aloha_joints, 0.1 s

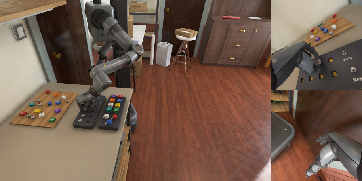R joints -59 14 0 98 45 -22 -40, 28 -368 568, -25 1 -97, 97 0 -25, 96, tips 17 -13 122, 29 106 123, 6 107 125, -18 107 121. L joints -40 38 39 107 83 -62 -48, 284 585 844, 7 -3 -100, -97 22 -8, 11, tips 16 -28 124, 25 -65 125, 6 -45 64, -14 -43 56. Torso joints 689. Base. Camera 271 1337 1468, -30 -76 -58, -93 36 1
[-0.699, 0.669, 0.677, 1.865, 1.456, -1.076, -0.830, 0.11, 0.016, -0.028, 0.124, 0.025, -0.065, 0.125, 0.006, -0.045, 0.064, -0.014, -0.043, 0.056, -1.026, 0.237, -0.001, 1.702, 0.791, -0.389, -0.696, 1.00, 0.017, -0.013, 0.122, 0.029, 0.106, 0.123, 0.006, 0.107, 0.125, -0.018, 0.107, 0.121, 0.689, 0.000, 0.000, 0.000]

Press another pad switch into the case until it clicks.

[-0.703, 0.668, 0.677, 1.874, 1.445, -1.072, -0.813, 0.14, 0.017, -0.024, 0.124, 0.025, -0.065, 0.124, 0.006, -0.045, 0.064, -0.013, -0.043, 0.056, -1.026, 0.237, -0.001, 1.702, 0.791, -0.389, -0.696, 1.00, 0.017, -0.013, 0.122, 0.029, 0.106, 0.124, 0.006, 0.107, 0.125, -0.018, 0.107, 0.121, 0.689, 0.000, 0.000, 0.000]
